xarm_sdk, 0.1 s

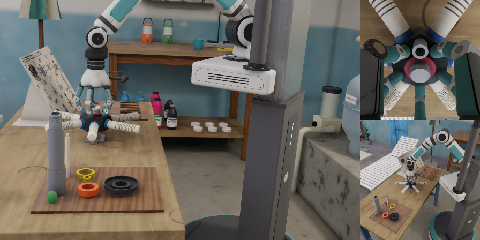R 432 402 96, 0 1 -100, 31 95 1, 59, tips 0 -37 146, 35 -12 146, 22 30 146, -22 30 146, -35 -11 146. Base. Camera -483 1528 482, 44 -85 -27, -88 -47 6
arm.set_servo_cartesian([432.1, 402.3, 96.0, 179.5, -0.1, 162.2])
arm.set_gripper_position(315)
arm.move_thumb(0.0, -36.8, 146.3)
arm.move_index(35.1, -11.6, 146.3)
arm.move_middle(22.0, 30.5, 146.1)
arm.move_ring(-21.9, 30.3, 146.4)
arm.move_little(-35.3, -11.3, 146.2)
base.move(0.0, 0.0, 0.0)

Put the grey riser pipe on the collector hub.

arm.set_servo_cartesian([432.1, 402.3, 109.7, 179.5, -0.1, 162.2])
arm.set_gripper_position(321)
arm.move_thumb(0.0, -37.6, 146.7)
arm.move_index(35.4, -11.9, 146.7)
arm.move_middle(22.0, 30.2, 147.1)
arm.move_ring(-22.0, 30.8, 146.9)
arm.move_little(-35.7, -11.6, 146.5)
base.move(0.1, -0.2, 0.0)
